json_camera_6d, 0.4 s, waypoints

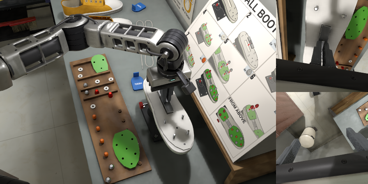R -147 245 464, 0 61 79, 9 -79 61, 110. L 82 15 866, 0 61 79, -95 24 -19, 5. Base. Camera 873, 0 -61 -79
{"right": {"position": [-0.147, 0.245, 0.464], "rotation": [-0.996, -0.070, 0.052, 0.088, -0.788, 0.610], "gripper": 0.110}, "left": {"position": [0.082, 0.015, 0.866], "rotation": [0.300, 0.753, -0.585, -0.954, 0.236, -0.185], "gripper": 0.005}, "base": [0.000, 0.000, 0.000]}

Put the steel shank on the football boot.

{"right": {"position": [-0.147, 0.245, 0.464], "rotation": [-0.996, -0.070, 0.052, 0.088, -0.788, 0.610], "gripper": 0.110}, "left": {"position": [0.082, 0.019, 0.872], "rotation": [0.300, 0.753, -0.585, -0.954, 0.236, -0.186], "gripper": 0.000}, "base": [0.000, 0.000, 0.000]}
